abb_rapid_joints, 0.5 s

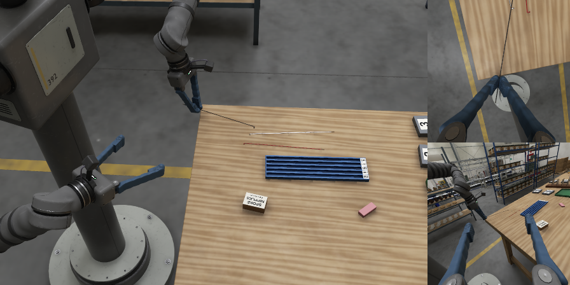R joints -8 27 12 136 -110 86 -67, 375 -126 222, 30 93 -20, 95 -32 -4, 124. L joints 92 61 -124 143 -155 82 64, 350 241 38, 24 -1 -97, -6 -100 0, 0. Camera 861 -740 1113, -28 60 -75, 92 38 -4
T_ROB_R: MoveAbsJ [-8.0,26.8,11.6,136.4,-109.6,86.3,-67.1], vmax, fine, tool0;
T_ROB_R: g_MoveTo 124.0;
T_ROB_L: MoveAbsJ [91.8,61.3,-124.1,142.9,-154.9,81.9,64.1], vmax, fine, tool0;
T_ROB_L: g_MoveTo 0.3;

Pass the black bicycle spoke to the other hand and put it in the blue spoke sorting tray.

T_ROB_R: MoveAbsJ [6.8,31.5,-2.1,131.7,-118.9,86.1,-66.6], vmax, fine, tool0;
T_ROB_R: g_MoveTo 44.5;
T_ROB_L: MoveAbsJ [103.2,62.2,-123.7,136.9,-134.9,72.6,32.3], vmax, fine, tool0;
T_ROB_L: g_MoveTo 0.0;
